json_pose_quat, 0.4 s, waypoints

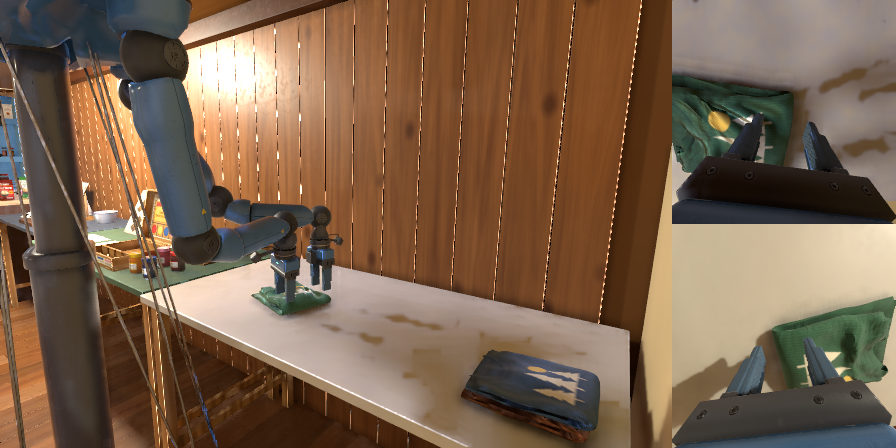R 416 10 71, 3 11 -99, -9 99 11, 55. L 553 32 72, 0 -2 -100, 9 -100 2, 56. Base. Camera -2 -1013 482, 50 85 -17, 86 -51 0
{"right": {"position": [0.416, 0.010, 0.071], "rotation": [0.018, -0.046, 0.997, 0.054], "gripper": 0.055}, "left": {"position": [0.553, 0.032, 0.072], "rotation": [0.012, 0.999, 0.045, 0.000], "gripper": 0.056}, "base": [0.000, 0.000, 0.000]}

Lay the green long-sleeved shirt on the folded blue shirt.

{"right": {"position": [0.422, 0.006, 0.034], "rotation": [0.014, -0.045, 0.997, 0.055]}, "left": {"position": [0.559, 0.030, 0.034], "rotation": [0.006, 0.999, 0.045, 0.001]}}
